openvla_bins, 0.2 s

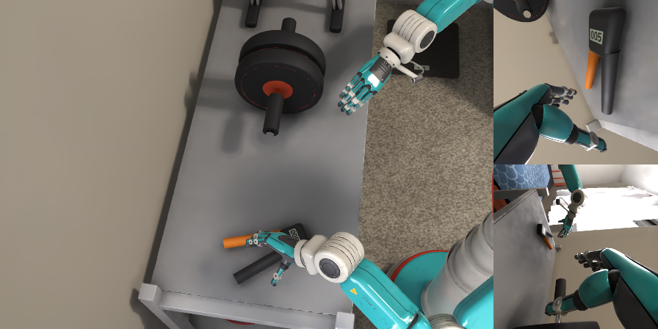R 198 -119 1001, -58 50 64, -37 55 -75, 63, tips 10 -8 81, 14 68 83, 3 70 83, -8 70 80, -18 68 68. L 31 169 935, -59 63 51, 42 78 -48, 63, tips 10 8 81, 14 -68 82, 3 -69 83, -8 -67 81, -19 -67 69. Camera 969, -10 -48 -87

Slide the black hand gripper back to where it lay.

128 128 128 128 128 128 255 128 128 128 128 128 128 128 128 128 128 128 128 128 128 128 144 121 101 128 128 128 255 128 128 128 128 128 128 128 128 128 128 128 128 128 128 128
